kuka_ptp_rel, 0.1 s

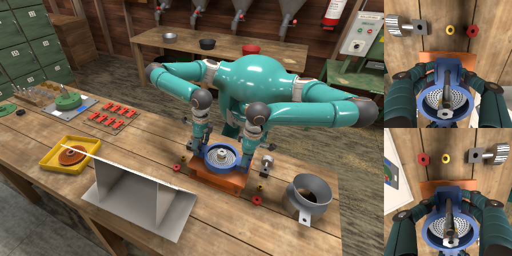R joints 125 57 -77 100 105 -93 -109, 497 -95 122, -1 -1 -100, -100 0 1, 42, tips 0 -29 145, 12 30 146, -12 30 146. L joints 131 58 -85 101 -72 87 70, 496 94 122, 0 0 -100, 100 0 0, 42, tips 0 29 145, 12 -30 146, -12 -30 146. Torso joints 372. Base. Camera 1025 134 726, -68 -34 -66, -44 90 -1

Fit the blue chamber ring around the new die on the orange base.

R: PTP_REL {A1 -0.51, A2 -0.04, A3 -0.14, A4 0.13, A5 -0.45, A6 0.39, A7 -0.01}
R: GRIP(26.7)
L: PTP_REL {A1 -0.46, A2 -0.11, A3 -0.17, A4 0.19, A5 -0.43, A6 -0.45, A7 0.15}
L: GRIP(26.8)
